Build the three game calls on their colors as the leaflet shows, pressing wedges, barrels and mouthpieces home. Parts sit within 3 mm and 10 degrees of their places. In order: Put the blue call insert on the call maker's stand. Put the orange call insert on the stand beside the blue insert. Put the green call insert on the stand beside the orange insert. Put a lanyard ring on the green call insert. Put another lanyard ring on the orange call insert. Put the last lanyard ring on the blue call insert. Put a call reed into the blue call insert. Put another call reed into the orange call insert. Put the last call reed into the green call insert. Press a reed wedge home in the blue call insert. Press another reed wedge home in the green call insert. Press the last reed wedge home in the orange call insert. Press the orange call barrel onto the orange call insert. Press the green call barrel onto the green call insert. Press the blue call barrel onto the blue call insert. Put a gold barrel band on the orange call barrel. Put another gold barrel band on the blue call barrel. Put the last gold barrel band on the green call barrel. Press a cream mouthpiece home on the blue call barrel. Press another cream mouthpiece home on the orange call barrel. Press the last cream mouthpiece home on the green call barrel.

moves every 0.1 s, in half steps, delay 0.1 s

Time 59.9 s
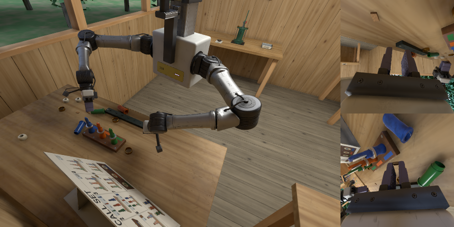C542 R404649408507578438440553560011e377591512 L492653383476575561404490474024e582595359

R548470423476472571500 L539534497536486490500
R530480434480480555500 L516528501519494495500
R507498448488488536500
R495508469495494519500
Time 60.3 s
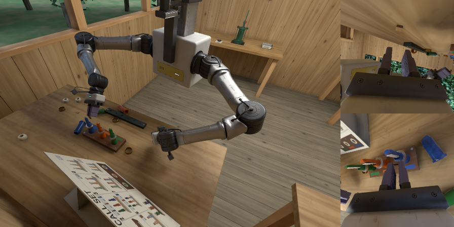C542 R411646394488568427415530542011e380592497 L497658383475564573405500467024e585601360

L500500500
hold
hold
hold
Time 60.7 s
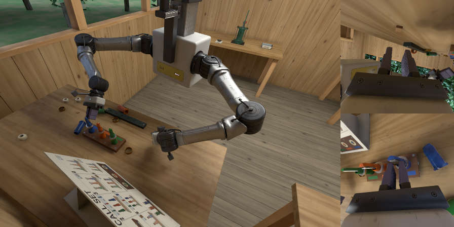C542 R411647393486567427413528541011e380592496 L497658383475564572405500468024e585601360

hold
R496506497
R495512495
R494510499
R496506501501500504500
